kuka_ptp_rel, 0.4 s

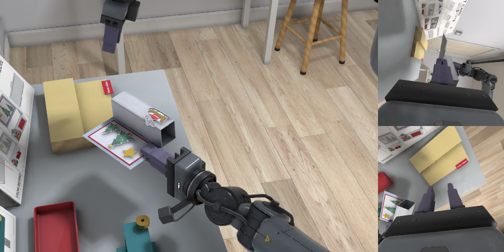R joints 93 80 -101 93 -72 -8 -56, 463 -557 242, 20 -9 -98, -37 -93 1, 34. L joints 31 1 -93 69 32 1 -52, 430 -270 151, 56 -83 0, 0 0 100, 2. Torso joints 702. Camera 550 529 911, -19 -74 -65, -97 23 2

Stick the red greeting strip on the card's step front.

R: PTP_REL {A1 -5.79, A2 -4.93, A3 -0.90, A4 -13.77, A5 3.81, A6 -3.44, A7 13.84}
L: GRIP(0.5)
